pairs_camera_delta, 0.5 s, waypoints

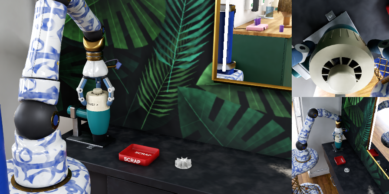R -176 9 1537, 1 95 30, -2 30 -95, 82, tips 0 -50 147, 46 26 147, -39 22 147. Base. Camera 1481, 0 -95 -30

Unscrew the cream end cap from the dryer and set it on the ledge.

position x=+1 y=+0 z=-1 rotation rx=-0.3 ry=-29.3 rz=-9.5 grip=-20 thumb thumb_x=+0 thumb_y=+30 thumb_z=-7 index index_x=-35 index_y=-22 index_z=-11 middle middle_x=+36 middle_y=-19 middle_z=-15 | base forward=+0 left=+0 turn_left=+0.0
